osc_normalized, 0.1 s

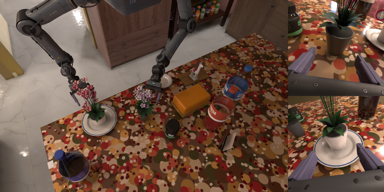R 162 -484 102, 92 5 -40, 5 -100 0, 94. L 367 -168 61, 54 -76 -37, -81 -58 0, 94. Base. Camera 849 -533 942, -49 33 -81, 58 82 -1

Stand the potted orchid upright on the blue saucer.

[0.000, 0.000, 0.000, 0.000, 0.000, 0.000, -1.00, 0.054, -0.080, -0.018, 0.000, 0.000, 0.000, -1.00, 0.000, 0.000, 0.000]
